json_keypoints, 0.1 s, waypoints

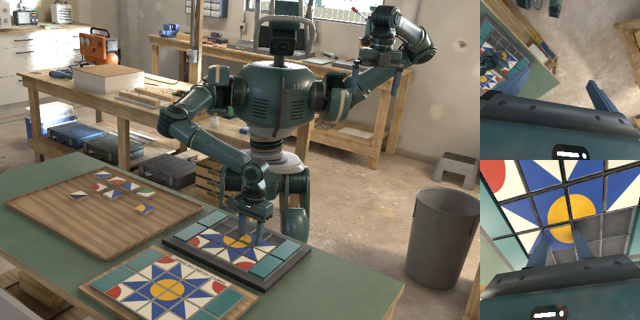R 493 -100 38, 0 0 -100, -62 -79 0, 47. L 349 242 458, 1 0 -100, 0 100 0, 110. Base. Camera 1681 -238 750, -93 7 -37, 5 100 7
{"right": {"points": [493.0, -100.6, 158.3, 514.3, -74.0, 38.5, 472.7, -126.8, 38.2]}, "left": {"points": [347.5, 241.6, 577.9, 349.1, 306.7, 458.0, 349.2, 176.7, 457.8]}, "base": [0.0, 0.0, 0.000]}

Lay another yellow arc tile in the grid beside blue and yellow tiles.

{"right": {"points": [493.0, -100.6, 158.3, 517.4, -70.1, 38.5, 469.6, -130.7, 38.2]}, "left": {"points": [349.8, 241.7, 578.0, 349.9, 306.7, 458.0, 350.0, 176.7, 458.0]}, "base": [0.3, 0.1, 0.001]}
